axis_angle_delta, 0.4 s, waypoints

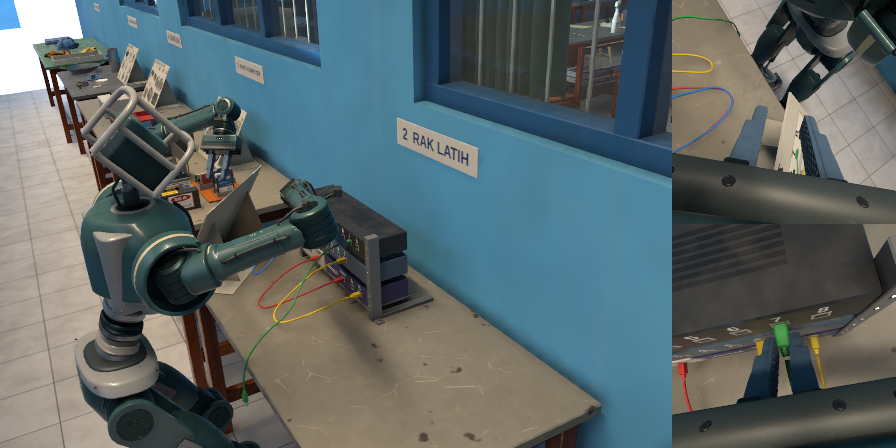R 528 -89 989, 58 -4 -81, -6 -100 0, 12. L 319 246 1135, -46 -45 -76, -70 71 1, 34. Base. Camera -235 -1445 1742, 44 80 -41, 86 -51 -7

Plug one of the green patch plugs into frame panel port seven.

right position: 1.6 -0.1 0.0; rotation: 0.18 -0.98 -0.08 0.8; gripper: 0.0
left position: 0.1 0.0 0.0; rotation: 0.04 1.00 -0.09 0.1
base: 0.0 0.0 0.0
